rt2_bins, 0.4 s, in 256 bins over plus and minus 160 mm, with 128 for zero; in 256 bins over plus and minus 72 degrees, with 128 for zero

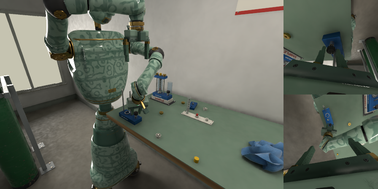R 411 14 384, 0 0 -100, 0 100 0, 110. L 384 16 70, -42 20 -88, -42 -91 0, 32. Base. Camera 925 -401 467, -70 60 -39, 66 76 -1

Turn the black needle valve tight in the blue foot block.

0 128 128 128 128 128 128 0 128 128 130 128 127 213 159 128 128 128
